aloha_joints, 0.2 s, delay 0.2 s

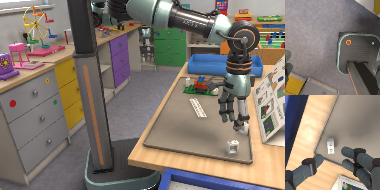R joints -7 63 65 68 -73 -114, 350 -666 875, 1 0 -100, -1 100 0, 29, tips 0 -23 146, 12 22 146, -12 23 147. L joints -33 19 131 16 -96 102, 242 280 863, 0 0 -100, 0 -100 0, 126, tips 0 75 145, 12 -74 147, -12 -74 147. Torso joints 811. Base. Camera 52 -1183 1222, 9 91 -42, 99 -12 -6
[-0.578, 0.328, 2.294, 0.276, -1.682, 1.787, 1.00, 0.000, 0.075, 0.145, 0.012, -0.074, 0.147, -0.012, -0.074, 0.147, -0.114, 1.101, 1.142, 1.183, -1.268, -1.982, 0.23, 0.000, -0.023, 0.146, 0.012, 0.022, 0.146, -0.012, 0.023, 0.147, 0.811, 0.000, 0.000, 0.000]

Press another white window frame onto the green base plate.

[-0.578, 0.328, 2.294, 0.277, -1.682, 1.788, 1.00, 0.000, 0.075, 0.145, 0.012, -0.074, 0.147, -0.012, -0.074, 0.147, 0.051, 0.952, 0.950, 1.019, -1.268, -2.107, 0.23, 0.000, -0.023, 0.146, 0.012, 0.022, 0.146, -0.012, 0.023, 0.147, 0.811, 0.000, 0.000, 0.000]
